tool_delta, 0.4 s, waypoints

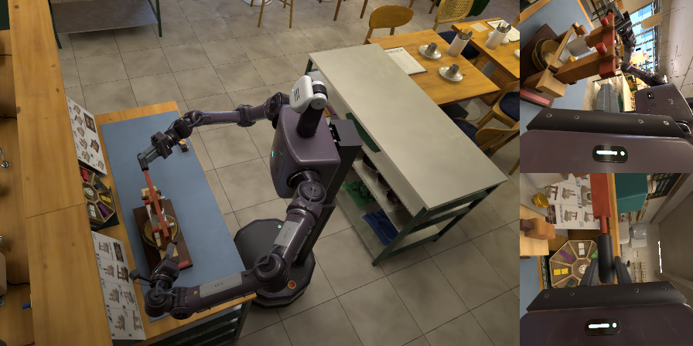R -310 1175 921, -64 15 -75, -16 -98 -6, 30. L -150 1175 552, 5 25 97, 46 -87 20, 0. Base. Camera 1490, 11 79 61, 99 -13 0

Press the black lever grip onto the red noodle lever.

R513500507500500500470 L508499520500500500501 B500500500
